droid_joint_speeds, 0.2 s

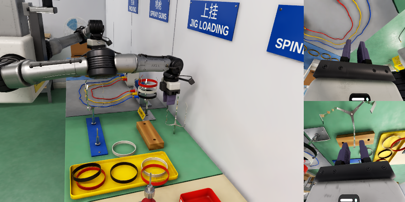R joints 104 16 -116 51 114 -82 16, 697 -177 192, 0 0 -100, 24 -97 0, 28. L joints 98 63 -71 135 112 -105 25, 340 260 289, 0 -1 -100, -77 -64 0, 20. Torso joints 317. Camera 447 -1135 623, 16 90 -41, 99 -15 6

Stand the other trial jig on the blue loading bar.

[-0.11, -0.03, -0.21, 0.00, 0.09, 0.25, -0.02, 0.71, -0.01, 0.00, -0.01, 0.00, -0.02, 0.01, 0.00, 0.78, 0.005]
